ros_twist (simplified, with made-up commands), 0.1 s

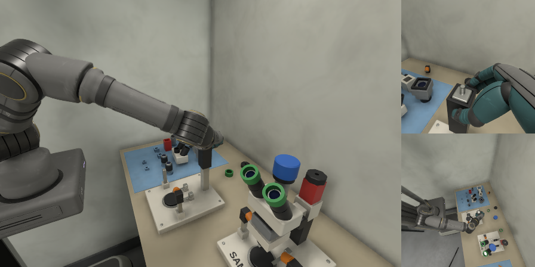R 556 -142 983, 0 64 -76, 100 0 -1, 28, tips 12 19 104, 18 60 105, 3 60 105. Base. Camera 304 -610 1284, 40 80 -44, 89 -45 -1

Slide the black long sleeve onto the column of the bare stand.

twist: {linear: {x: 0.000, y: -0.003, z: -0.141}, angular: {x: 0.00, y: 0.00, z: 0.00}}
gripper: {position: 0.013}
thumb: {thumb_x: 0.000, thumb_y: 0.000, thumb_z: 0.000}
index: {index_x: 0.000, index_y: 0.000, index_z: 0.000}
middle: {middle_x: 0.000, middle_y: 0.000, middle_z: 0.000}
cmd_vel: {linear: {x: 0.000, y: 0.000}, angular: {z: 0.00}}
